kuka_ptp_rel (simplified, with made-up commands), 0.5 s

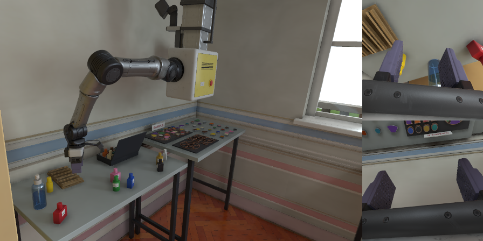R joints 121 74 -84 140 -57 105 -109, 281 -300 1420, 0 0 -100, 0 100 0, 94. L joints 14 95 -74 96 90 -30 50, 211 635 971, 0 -1 -100, -75 66 0, 55. Torso joints 561. Base. Camera -643 1210 1476, 48 -84 -26, -85 -52 7

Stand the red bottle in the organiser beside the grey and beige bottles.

L: PTP_REL {A1 1.74, A2 -1.00, A3 -11.46, A4 -18.32, A5 39.02, A6 2.82, A7 -54.77}
